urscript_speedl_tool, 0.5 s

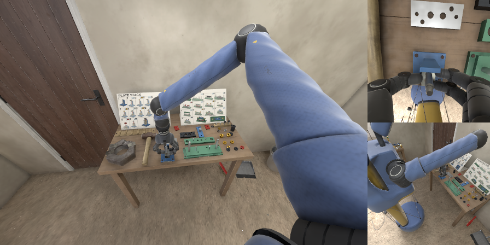R -110 652 508, 1 100 0, 99 -1 12, 23, tips 0 -24 159, 15 22 160, -15 22 161. Base. Head -14 38. Camera 1503, 0 62 78, 100 0 0

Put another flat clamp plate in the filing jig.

speedl(in_tool([0.000, 0.000, 0.000, 0.00, 0.00, 0.00]), a=5)
rq_move(184)
set_thumb([0.000, -0.029, 0.004])
set_index([0.000, 0.028, 0.002])
set_middle([0.000, 0.028, 0.002])
set_base([0.000, 0.000, 0.000])
set_head([0.00, 0.00])
